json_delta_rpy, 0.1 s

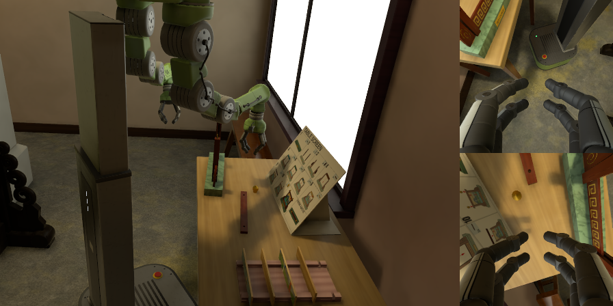R 537 6 158, -1 0 -100, -65 76 0, 22, tips 18 -19 147, 18 19 146, -18 19 147, -18 -19 146. L 355 463 156, -18 -49 -85, -94 34 0, 24, tips 19 20 146, 18 -20 147, -18 -20 146, -18 20 147. Base. Camera -407 -1145 842, 53 73 -43, 83 -55 8

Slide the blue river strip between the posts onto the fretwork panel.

{"right": {"position": {"x": -1.2, "y": 0.4, "z": 0.7}}, "left": {"position": {"x": -1.2, "y": 0.3, "z": 0.3}, "rotation": {"roll": 0.0, "pitch": -0.2, "yaw": 0.0}}, "base": {"forward": -0.8, "left": -0.1, "turn_left": 0.0}}
